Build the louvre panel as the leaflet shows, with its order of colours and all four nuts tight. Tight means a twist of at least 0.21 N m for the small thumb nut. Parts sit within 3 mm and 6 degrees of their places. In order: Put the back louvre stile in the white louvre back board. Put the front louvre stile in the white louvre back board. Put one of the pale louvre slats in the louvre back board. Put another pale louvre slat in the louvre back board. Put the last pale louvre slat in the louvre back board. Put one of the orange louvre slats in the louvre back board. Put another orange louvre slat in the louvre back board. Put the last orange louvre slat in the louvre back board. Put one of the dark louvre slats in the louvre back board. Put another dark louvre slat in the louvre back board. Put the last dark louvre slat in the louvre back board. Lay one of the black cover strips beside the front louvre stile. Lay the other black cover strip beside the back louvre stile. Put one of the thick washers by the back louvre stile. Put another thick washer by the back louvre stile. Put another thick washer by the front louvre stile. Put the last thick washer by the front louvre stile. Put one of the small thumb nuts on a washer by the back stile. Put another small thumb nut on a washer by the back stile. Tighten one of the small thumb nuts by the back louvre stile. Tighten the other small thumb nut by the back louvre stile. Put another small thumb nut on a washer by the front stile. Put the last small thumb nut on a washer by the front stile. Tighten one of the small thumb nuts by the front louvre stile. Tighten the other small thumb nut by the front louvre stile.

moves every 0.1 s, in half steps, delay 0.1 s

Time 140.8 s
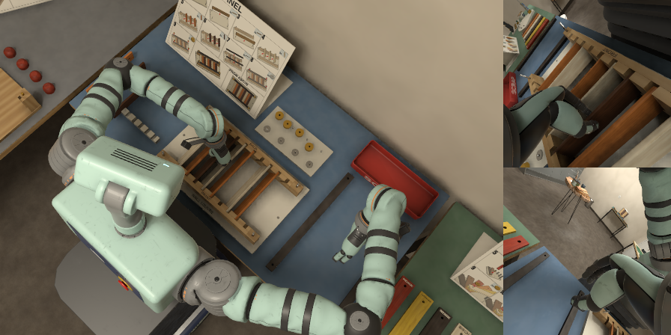C571 R577815300500600500433500426035t513515604i518563605m503563606e566760252 L490858377475594523430467563002t513471604i513450605m505463555e423808421

Lm500500502
Lt500501500i499499500m500501504
L498498500m500500503
Lm500499503
Lm500500502
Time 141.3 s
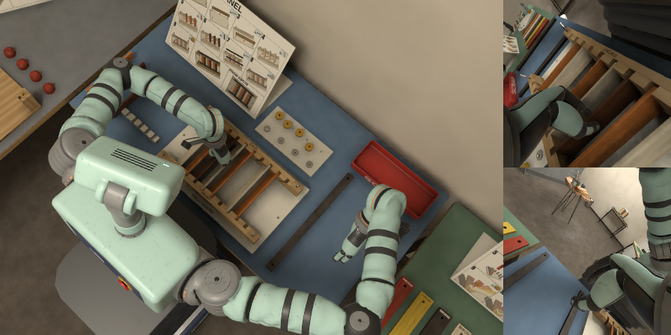C571 R577815300500600501433500426035t513515604i518563605m503563606e566760252 L490858377475594523430467563004t512473604i513448605m506463558e423808421

L498496498m500500502
L501484496
L503470495497500496500m500500502
L502454498487500484500
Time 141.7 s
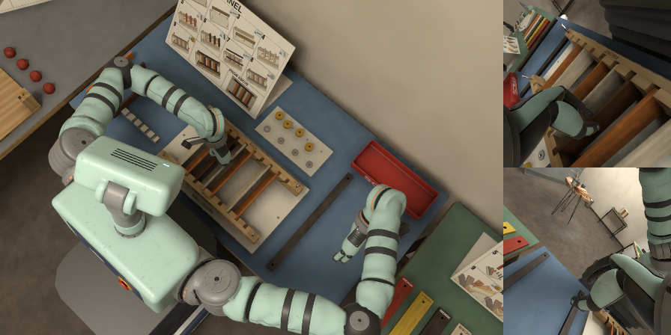C571 R577815300500600500433500426035t513515604i518563605m503563606e566760252 L491856377476594522430467563005t512473604i513448605m506463560e424807421

L496442501474500473500
L480446512471500469500
L465458528474500471500
L446476546484500483500e398502498
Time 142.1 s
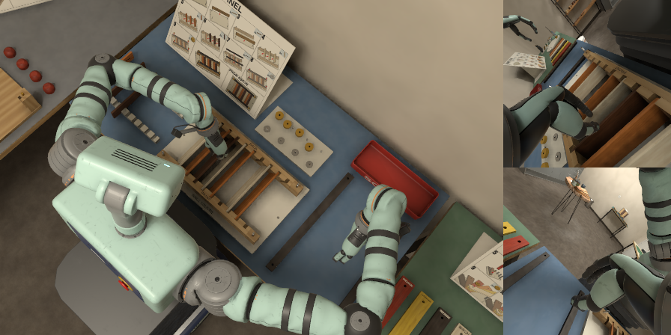C571 R577815300500600501433500426035t513515604i518563605m503563606e566760252 L489845378495600505426493567005t512473604i513448605m506463562e413806423

L430492559493500493500
L423498565
L421498565
L421500565
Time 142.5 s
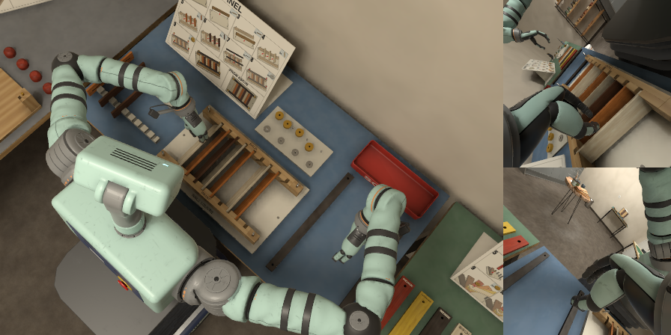C571 R576815300500600501433500426035t513515604i518563605m503563606e566760252 L475843390501600500426501567005t512473604i513448605m506463562e390803422

L422500567
L422498567
L420498567
L419500565
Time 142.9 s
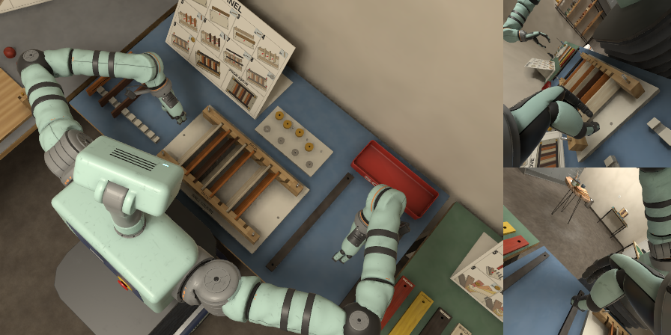C571 R576815300500600501433500426035t513515604i518563605m503563606e566760252 L458843405501600500426501567005t512473604i513448605m506463562e372794417

L421500565
L422498567
L422498567
L421500565
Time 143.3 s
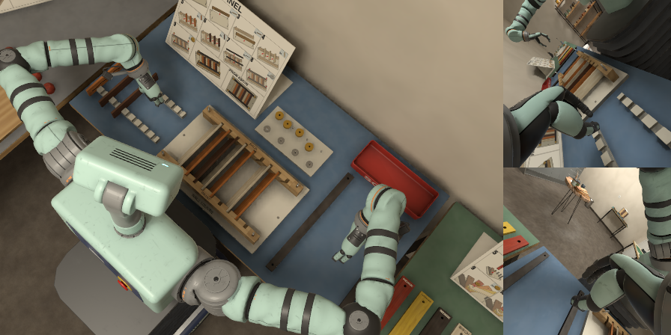C571 R576815300500600500433500426035t513515604i518563605m503563606e566760252 L441843420501600499426501567005t512473604i513448605m506463562e361783411

L423504563
L435522552498502498500
L451542539495502495500
L472544522494500493500
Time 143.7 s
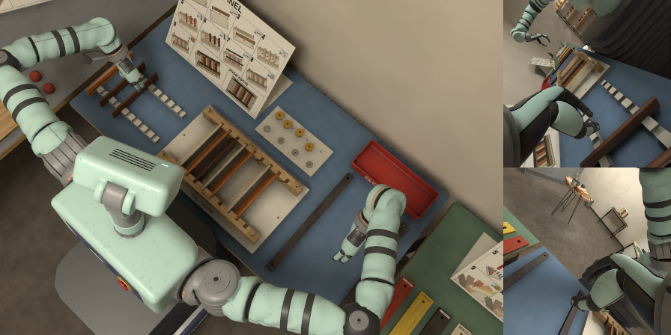C571 R576815300500600501433500426035t513515604i518563605m503563606e566760252 L426847432503600498426504567005t512473604i513448605m506463562e357779408

L487534509495500495500
L496518501
L499504496500500500500
L499498496
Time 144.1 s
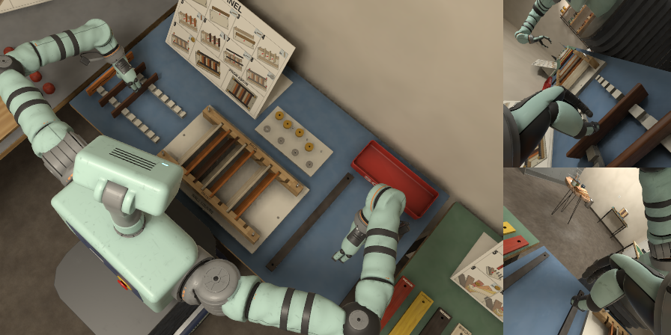C571 R576815300500600500433500426035t513515604i518563605m503563606e566760252 L424854434506600494426509567005t512473604i513448605m506463562e357787408

hold
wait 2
L500496498
L501496496
hold
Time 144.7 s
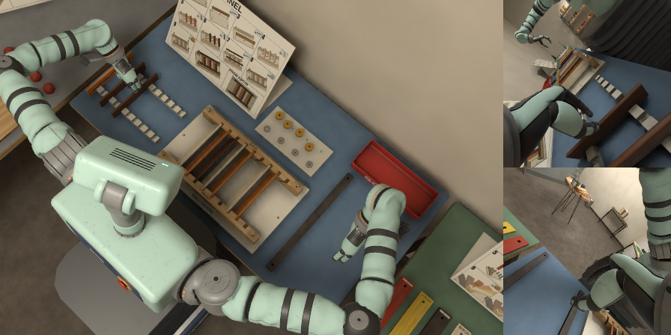C571 R576815300500600500433500426035t513515604i518563605m503563606e566760252 L424854434506600494426508567005t512473604i513448605m506463562e357787408

hold
hold
L498508498
L498518498500498500500
L500522498
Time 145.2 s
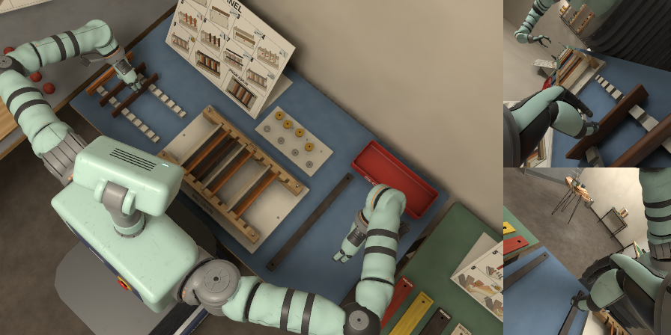C571 R576815300500600500433500426035t513515604i518563605m503563606e566760252 L424854434506600494426508567005t512473604i513448605m506463562e357787408

L500522498
L500518498
L500514498
L500508498
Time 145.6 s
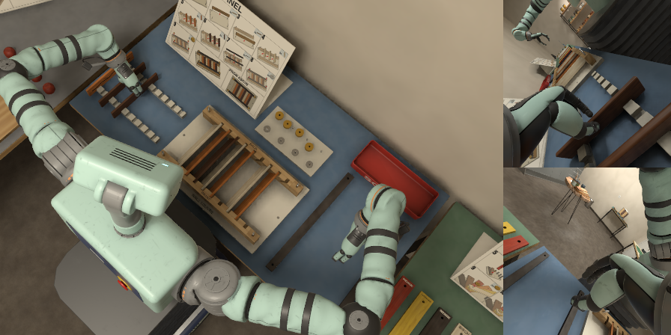C571 R576815300500600500433500426035t513515604i518563605m503563606e566760252 L424860434506600494426509567005t512473604i513448605m506463562e357792408

hold
hold
Lt500498500i500502500
Lt500496500i500505500
Lt500496500
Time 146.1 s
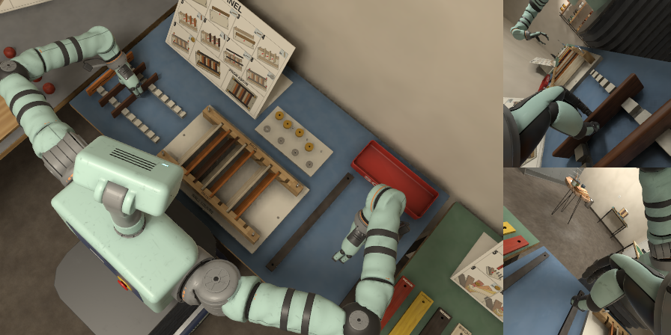C571 R576815300500600500433500426035t513515604i518563605m503563606e566760252 L424861434506600494426508567004t512473604i513448605m506463562e357793408

Lt500496500i501505500
Lt500499500i500502500
Lt501496498i501505498
Lt501494498i501506497m500500497
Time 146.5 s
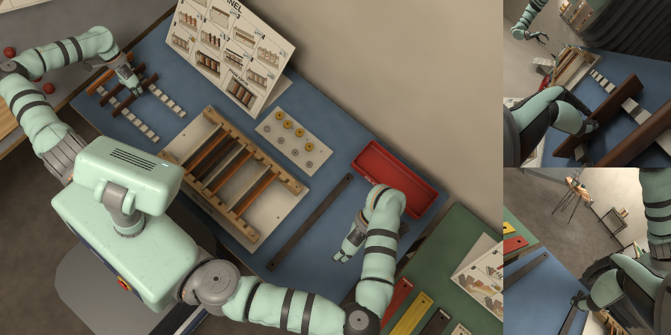C571 R576815300500600500433500426035t513515604i518563605m503563606e566760252 L424861434506600494426508567000t513470605i513452606m506463562e357793408

Lt501493498i501507498
hold
Lm500500497
hold
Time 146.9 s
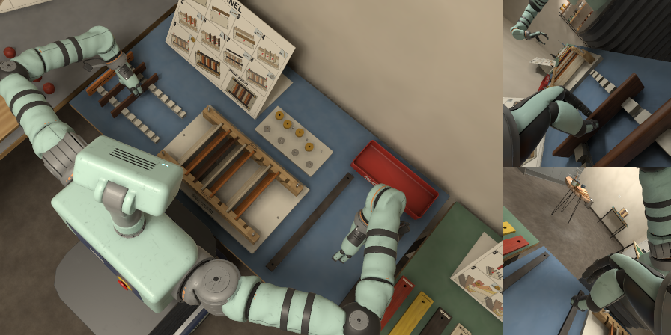C571 R576815300500600500433500426035t513515604i518563605m503563606e566760252 L424861434506600494426508567000t513469604i513453606m506463559e357793408

L498494498
L498480498m500500498
L500462498
L500434498
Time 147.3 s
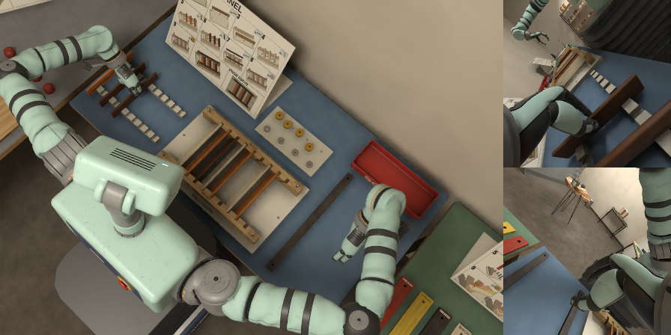C571 R576815300500600500433500426035t513515604i518563605m503563606e566760252 L424860434506600494426508567000t513469604i513453606m506463557e357791407

L500410498
L503402493
L511406485500500500500
L532430469505500503500
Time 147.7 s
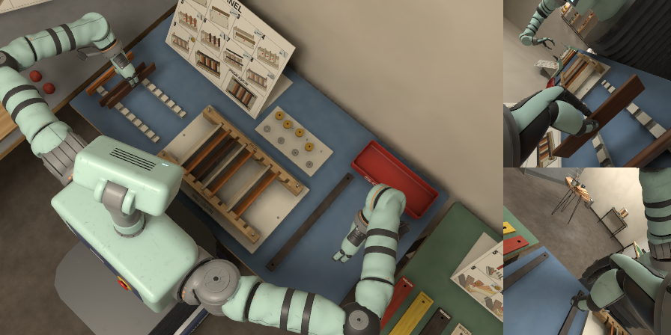C571 R576815300500600500433500426035t513515604i518563605m503563606e566760252 L424842434506600495426508567000t513469604i513453606m506463556e356778407

L555458450507500507500
L569480437508500511500
L575492430508500511500
L577496429510500510500
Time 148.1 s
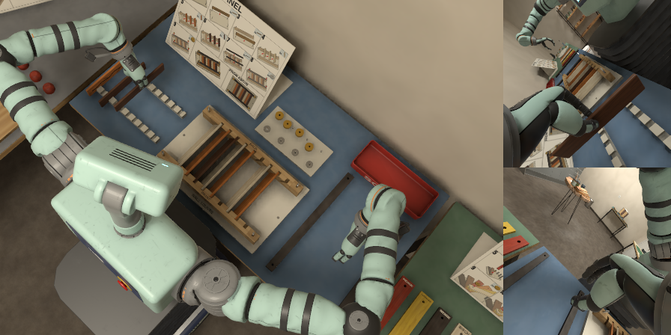C571 R576815300500600500433500426035t513515604i518563605m503563606e566760253 L435832424500600500426500567000t513469604i513453606m506463556e358773408

L579498429510500510500
L581496426510500508500
L581496426510500508500
L579496427510500510500
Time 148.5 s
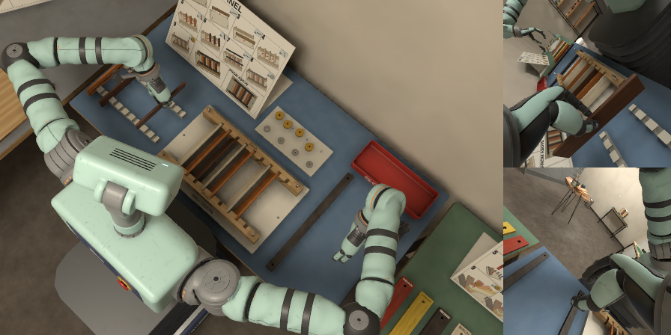C571 R576815300500600500433500426035t513515604i518563605m503563606e566760252 L452832409491599508426488566000t513469604i513453606m506463556e369784416

L579496427510500510500
L579498429510500510500
L579498429510500510500
L579496427510500508500
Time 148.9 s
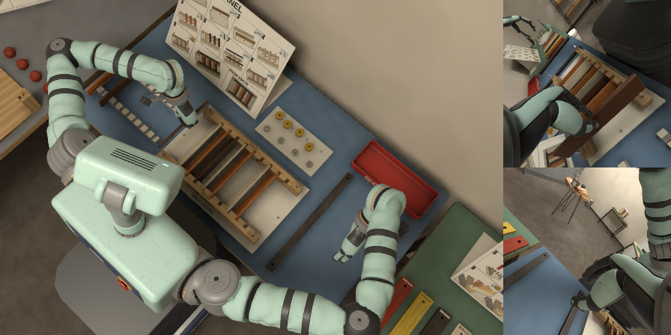C571 R576815300500600500433500426035t513515604i518563605m503563606e566760252 L470832394482597516428476565000t513469604i513453606m506463556e394791425

L577496427510500508500
L577496429510502510500
L577498429510502510500e634492469
L577498429510500508500e626492458
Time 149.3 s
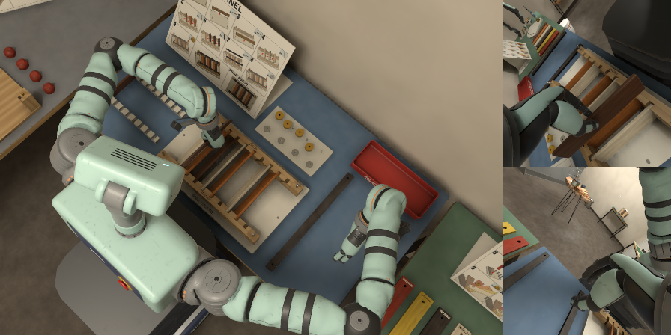C571 R577815300500600500433500426035t513515604i518563605m503563606e566760252 L488832378474594523431465563000t513469604i513453606m506463556e425790425

L575498430510500508500e620484447
L575498430510500510500e612482436
L572500432508500509500
L553514448507500505500
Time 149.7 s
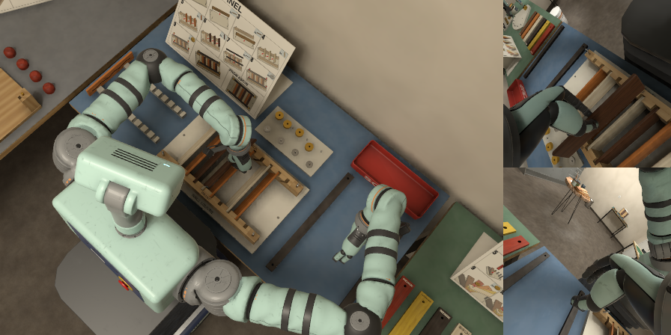C571 R577815300500600500433500426035t513515604i518563605m503563606e566760252 L505832363465589531434453559000t513469604i513453606m506463556e452786413

L532530467505500503500
L515542485
L504546497
L498542500
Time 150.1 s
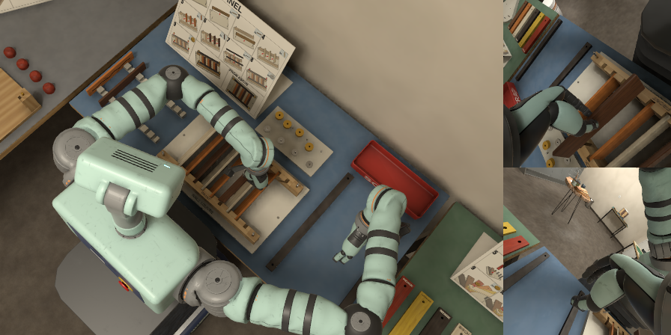C571 R577815300500600501433500426035t513515604i518563605m503563606e566760252 L514839355461586534436448557000t513469604i513453606m506463556e463788404

L496532501
L498516498
L498504498
hold
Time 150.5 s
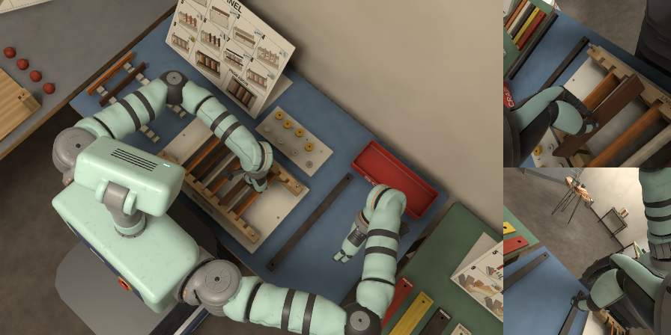C571 R577815300500600500433500426035t513515604i518563605m503563606e566760252 L514846355462586534436449558000t513469604i513453606m506463556e462793403

hold
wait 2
L496496501
hold
L496496501
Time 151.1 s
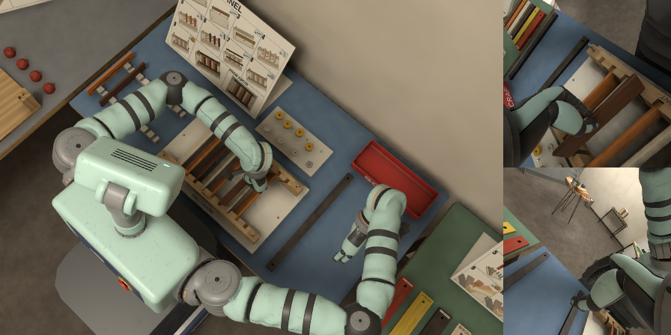C571 R577815300500600501433500426035t513515604i518563605m503563606e566760252 L514846355462586534436449558000t513469604i513453606m506463556e462793403

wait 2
L496504499
L498512498502498500500
L498512498
L496510501
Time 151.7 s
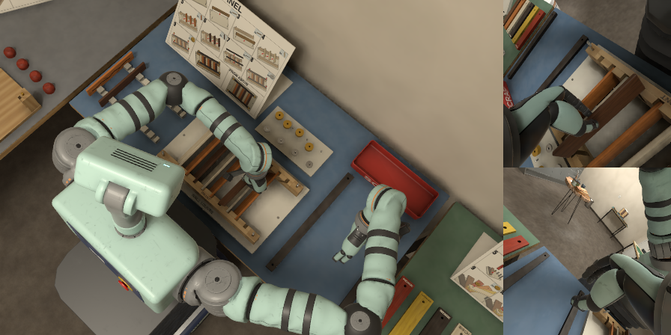C571 R577815300500600500433500426035t513515604i518563605m503563606e566760252 L514848355462586534436449557000t513469604i513453606m506463556e462794403

L495510503
L493508504
L493506504
L493506504
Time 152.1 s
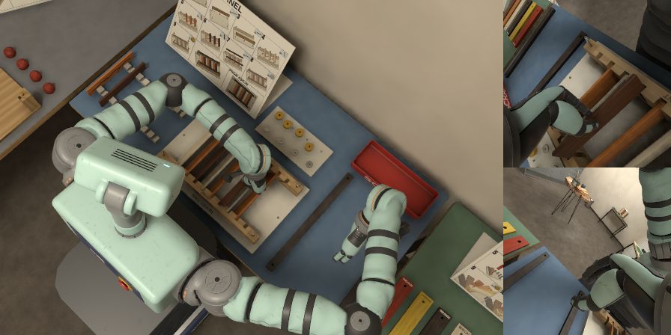C571 R577815300500600501433500426035t513515604i518563605m503563606e566760252 L513851356462586534435449557000t513469604i513453606m506463556e461796403

hold
hold
L498498500
hold
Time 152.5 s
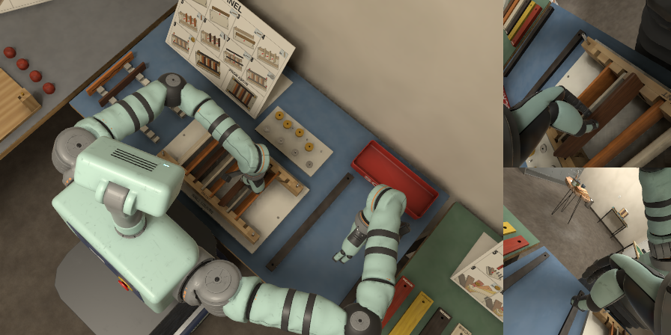C571 R577815300500600500433500426035t513515604i518563605m503563606e566760252 L513852356462586534435449557000t513469604i513453606m506463556e461797404

hold
L494500501497500496500
L493502504494500491500
L489506508489500484500e464538522
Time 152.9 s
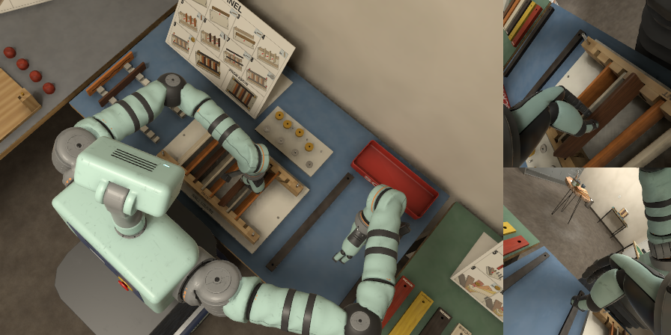C571 R577815300500600501433500426035t513515604i518563605m503563606e566760252 L513852357463586534435450557000t513469604i513453606m506463556e460798404

L486510511486502480500
L486514509487502484500
L487514509491502487500
L487514509
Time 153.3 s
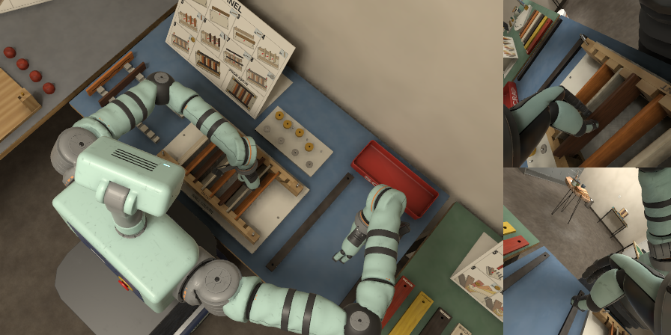C571 R576815300500600500433500426035t513515604i518563605m503563606e566761252 L511855358474593526430463562000t513470604i513453606m506463556e451806409

L489514506498500498500t500496499i501505498m500500499
L493508504t500499500i500502500m500500499
Lt500501500i500499500m500500501
Lt500501500i500499500m500500501
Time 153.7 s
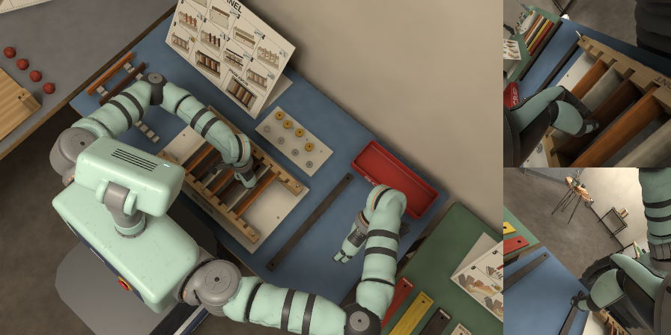C571 R577815300500600501433500426035t513515604i518563605m503563606e566760252 L509858360477594524429467563000t513470605i513453606m506463555e447809410

Lt500502500i500498500
Lt500502500i499497500
Lt500504500i499496500
Lt500502500m500500501
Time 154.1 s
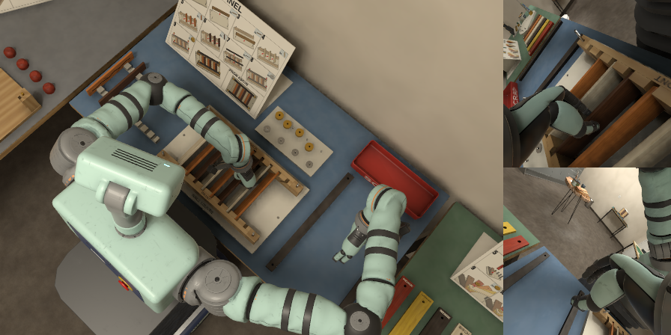C571 R577815300500600500433500426035t513515604i518563605m503563606e566761252 L509858360477594524430467563003t512472605i513450606m506463556e447809410

Lt500501500m500501503
Lm500501503
Lm500500504
Lm500501503
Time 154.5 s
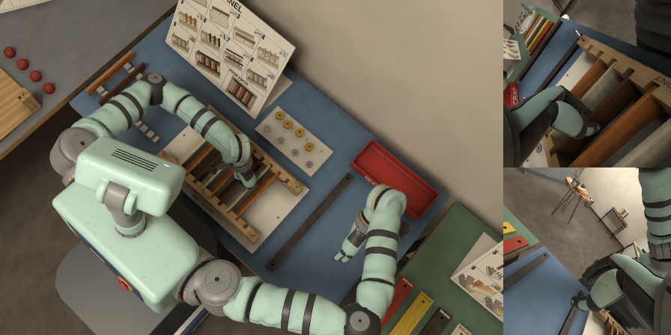C571 R577815300500600501433500426035t513515604i518563605m503563606e566760252 L509858360477594524430467563006t512474605i513448606m506464559e447809410

Li500500499m500500502
Lm499500502
hold
L498496498
L501484496
L503470495497500496500
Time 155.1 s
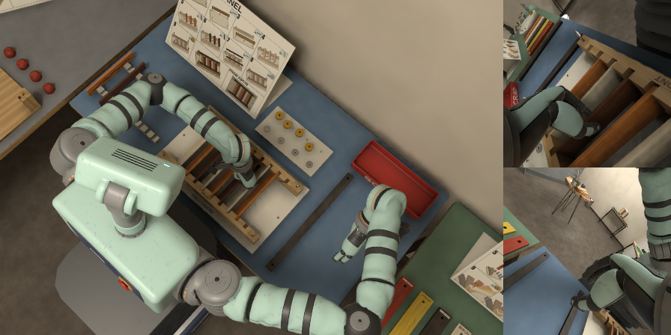C571 R577815300500600500433500426035t513515604i518563605m503563606e566760252 L509858360477594524429467563006t512474605i513448605m505463562e447809410

L501452496485500485500
L494438501470500471500
L477444517467498470500
L460458535474498475500
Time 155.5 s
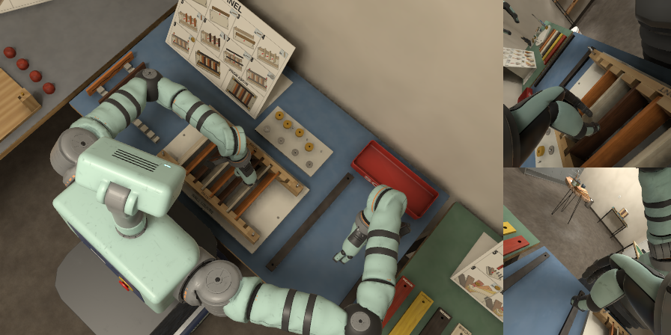C571 R577815300500600501433500426035t513515604i518563605m503563606e566760252 L510849359488598513427483566006t512474605i513448605m505463562e441809414

L441476551485500485500e401516526
L427492564e399502525
L422498569e396488521
L420498569e395482515
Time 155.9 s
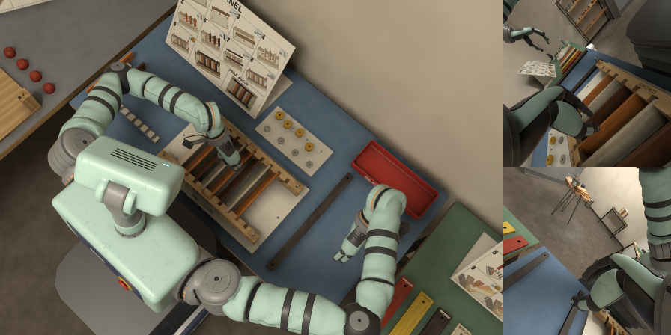C571 R576815300500600501433500426035t513515604i518563605m503563606e566760252 L499843369501600500425500566006t512474605i513448605m505463562e419811420

L418498570
L418500570
L419500572
L419500572
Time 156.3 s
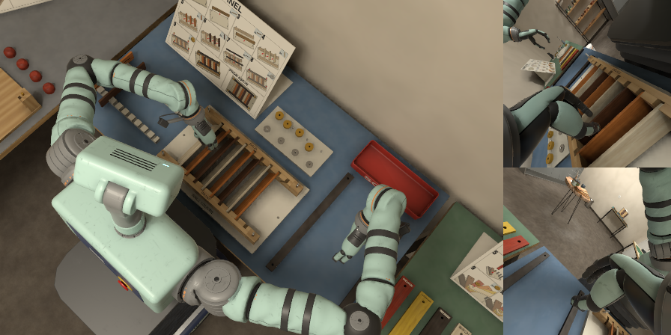C571 R577815300500600501433500426035t513515604i518563605m503563606e566760252 L481843384501600500425501566006t512474605i513448605m505463562e396806422

L418498570
L418498570500502502500
L418498570
L418500570
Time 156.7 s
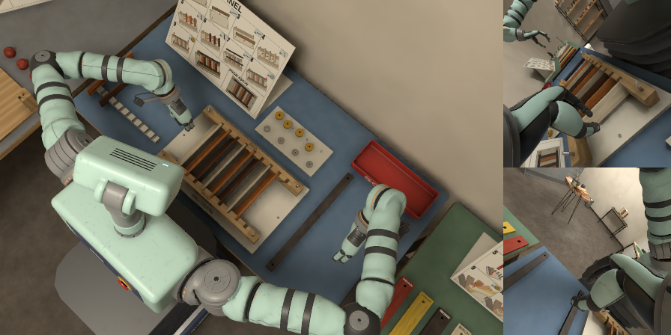C571 R576815300500600501433500426035t513515604i518563605m503563606e566760252 L464843400501600500425501567006t512474605i513448605m505463562e375797418

L421500571
L421498571
L418498570
L418498568
